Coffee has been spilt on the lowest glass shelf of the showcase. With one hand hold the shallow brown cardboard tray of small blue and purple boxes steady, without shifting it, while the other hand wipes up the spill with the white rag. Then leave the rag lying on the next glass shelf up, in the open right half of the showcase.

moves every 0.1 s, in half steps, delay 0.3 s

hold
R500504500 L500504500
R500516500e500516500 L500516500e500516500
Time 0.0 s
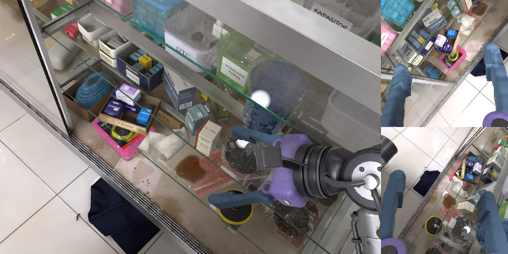C556 R524618312432564537531480593100e571622222 L411623365572560536525526407100e344625279

R500524500e500526500 L500524500e500526502
R500520500e500522502 L500520500e500522502
R500506500
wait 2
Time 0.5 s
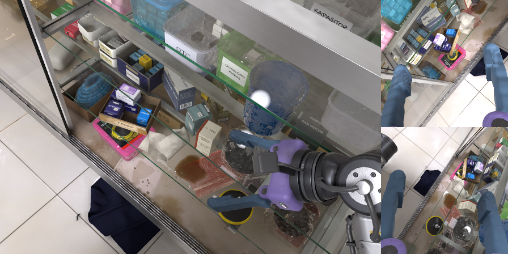C556 R524622312432564536531480593100e571625222 L411627365572560536525526407100e344629279

hold
R491520504503504507500 L514520501496498499460
R480542508503508513500 L530542503492496500460
R471562510506512518500 L546564504487494501460
R464572512507516522500 L556578505485492501464
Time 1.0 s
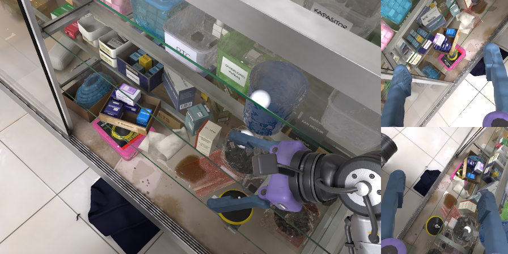C556 R524622312432563537531479593100e571626223 L411628365572560536525526407100e344630279

R460580513509518525500 L560584506485490501500
R461580516509518525500 L560584506485490501500
R462580514509518525500 L563584504485490501500
R462580514509520525500 L563584504485490501500
R462580514509518525500 L561584504485490501500
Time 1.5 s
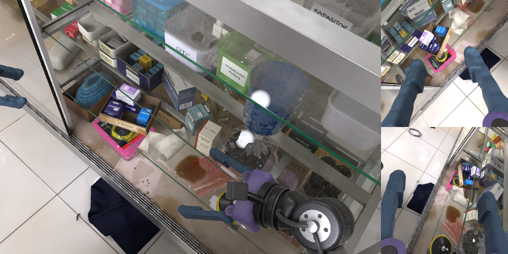C556 R515641315427547550547482586100e562640213 L425647367569564533531514406050e346633282

R464580514509518525500 L561584504487490501500
R464580514507518524500e417540479 L563582504491490502500
R462580514507518524500 L565582503493490503500
R462580514509518525500 L565582503493490503500
R464578512509518523500 L565582503495488503500
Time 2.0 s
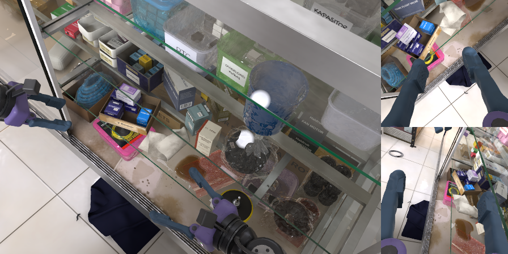C556 R504663319428525565565489575100e543653204 L443671368566569530540503408050e356641288

R471566510506516518500 L565580503497488503500
R480548508503512513500 L565578503497488503500e590542482
R489526504503506507500 L568576507497488503500e598538484
R496508501 L571570514499490506500e605530489
L572558527499492506500e610520503
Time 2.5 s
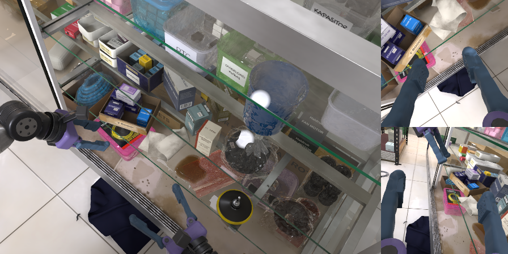C556 R495683323436505577577499564100e520660203 L461693369560572533549500413050e375653288

L574548535497492503500
L574538544497492503500
L571528549499492504500
L558520544
L541514534500496502500
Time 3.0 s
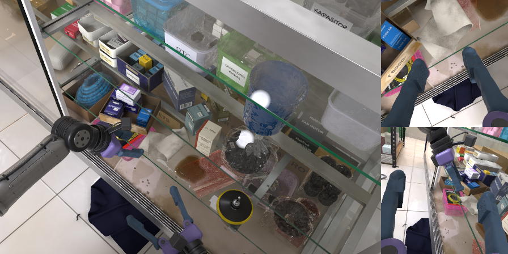C556 R494685323437504578578500563100e517660204 L481710376555575536556499417050e403660289

L520506519
L507500506
hold
hold
L502518502
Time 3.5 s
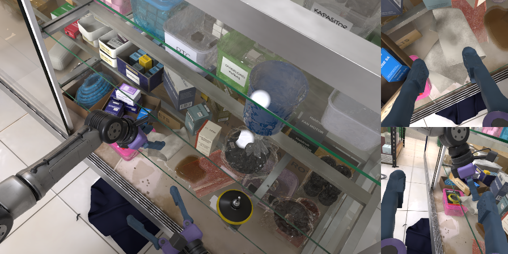C556 R494685323437504578578500563100e517660204 L492714385552577538559500419050e419657299

L507536506
L509540506
L509536506e510492521
L507532504
L505524505
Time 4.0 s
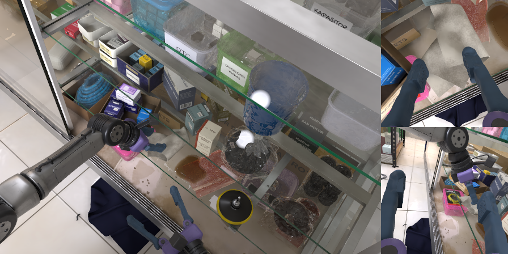C556 R494685323437504578578500563100e517660204 L494719386552576538559500419050e421657300

hold
hold
hold
hold
L497510497500500502490
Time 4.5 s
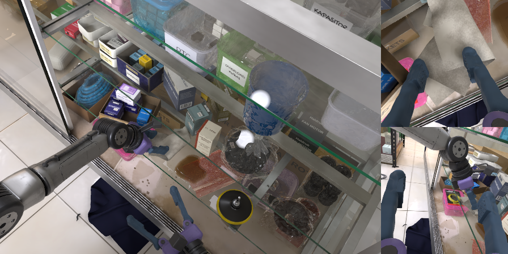C556 R494685323437504578578500563100e517660204 L495724387553576538559500419050e423655304

L497508497500500502490
L497508497500500502490
L498508498500500502490
L498508498500500502490
L497506497500500502490
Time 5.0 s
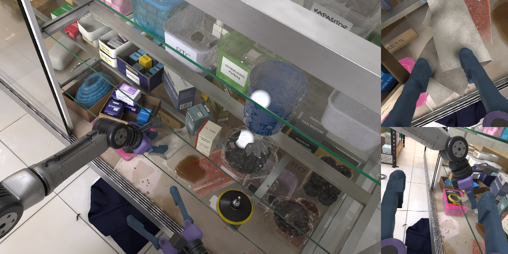C556 R494685323437504578578500563100e517660204 L495724387553576538559500419040e423655304

L497506497500500502490
L498506498500500502490
L498506498500500502490
L498506498500500500493
L498504500500500500495
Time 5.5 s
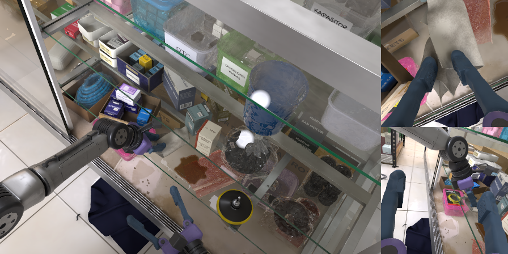C556 R494685323437504578578500563100e517660204 L495724387552576538559500419016e423655304

hold
L497502497
L492488492
L485470486
L477450476502508500500
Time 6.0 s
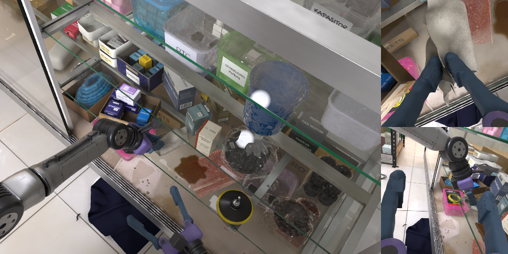C556 R494685323437504578578500563100e517660204 L495724387552576538559500419004e423655304

L468440468502516500500
L465448465504524499500e432508484
L467462466506530499500e427502498
L471472467506534499500
L472474469506536499500
